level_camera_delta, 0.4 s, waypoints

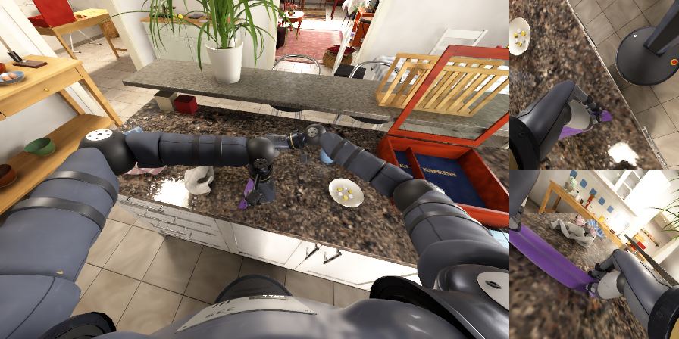R 26 509 458, -40 91 7, -90 -40 17, 0, tips 16 36 125, 25 49 125, 6 47 126, -10 43 56, -22 42 51. L -13 507 265, -55 83 8, -82 -56 12, 0, tips 13 -33 126, 22 -45 124, 6 -48 126, -10 -43 56, -22 -41 51. Base. Head -6 52. Camera 546, 0 78 62, 100 0 0

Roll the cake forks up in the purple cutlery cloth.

R522508494498502491500t502530486i494487494m499486491r500500500l500500500 L520509494499501490501t506465485i496511495m499516491r500500500l500500500 B500500500
